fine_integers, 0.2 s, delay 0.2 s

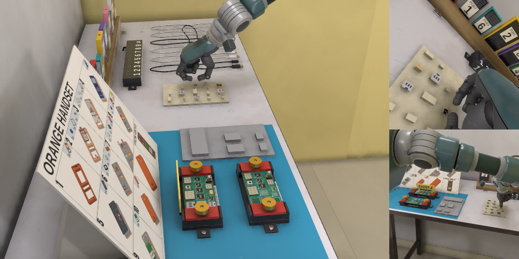R 534 -436 26, 0 -17 -99, 100 -9 1, 4, tips 17 33 106, 18 61 108, 6 43 74, -10 40 66, -21 39 59. Base. Camera 631 740 616, -7 -84 -54, -100 9 -2
53406,-43585,2575,22213,20356,-1726,405,1740,3311,10632,1836,6100,10797,630,4334,7413,-988,4011,6590,-2102,3940,5918,0,0,0

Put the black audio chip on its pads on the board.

53327,-43438,1550,22132,20449,-1713,422,1747,3291,10636,1834,6108,10793,627,4335,7350,-994,4014,6535,-2149,3950,5859,1,-2,-4
